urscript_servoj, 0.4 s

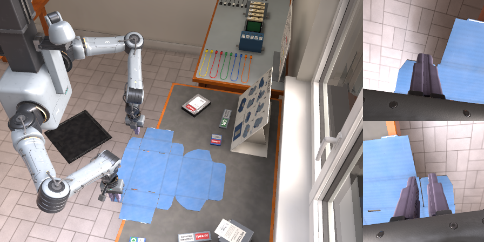R joints 91 59 -118 125 -68 -18 65, 354 -290 819, 5 -4 -100, -100 2 -5, 17. L joints 86 28 -114 112 -71 -14 78, 377 138 791, 1 7 -100, 100 -8 1, 0. Torso joints 384. Base. Camera 729 -1125 2310, -6 67 -74, 100 9 0
servoj([1.5922, 1.0251, -2.0570, 2.1816, -1.1855, -0.3171, 1.1300]) # right
rq_move(208) # right
servoj([1.4941, 0.4838, -1.9912, 1.9535, -1.2337, -0.2514, 1.3696]) # left
rq_move(255) # left
set_torso([0.384])
set_base([0.000, 0.000, 0.0000])

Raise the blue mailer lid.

servoj([1.5633, 1.2337, -2.0161, 2.1281, -0.8338, -0.3264, 0.4450]) # right
rq_move(66) # right
servoj([1.4942, 0.4400, -1.9680, 2.0232, -1.2320, -0.3611, 1.4707]) # left
set_base([0.000, 0.000, -0.0001])
